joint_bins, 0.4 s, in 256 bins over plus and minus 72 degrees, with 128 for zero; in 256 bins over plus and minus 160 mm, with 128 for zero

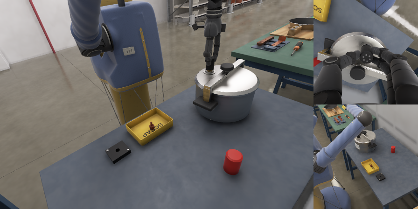R joints 126 6 -95 107 -77 33 71, 570 174 994, -1 0 -100, -52 85 0, 25, tips 0 -24 175, 15 22 177, -15 24 177. Torso joints 465. Base. Camera 1106 -405 1322, -72 37 -59, 52 85 -10

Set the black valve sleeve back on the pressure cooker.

128 128 128 128 128 128 198 17 128 128 128 128 128 128 128 128 128 127 128 128 128
